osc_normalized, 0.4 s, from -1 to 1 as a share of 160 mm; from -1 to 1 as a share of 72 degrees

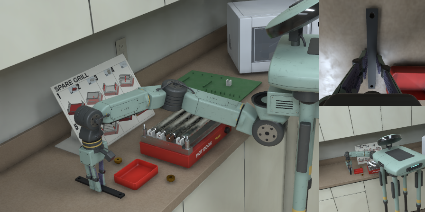R 739 341 20, 0 0 -100, -26 -96 0, 21. Base. Camera 32 1466 894, 35 -84 -42, -93 -35 -7

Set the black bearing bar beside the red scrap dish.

[-0.002, -0.002, -0.007, 0.000, 0.000, 0.000, 0.46, 0.000, 0.000, 0.000]
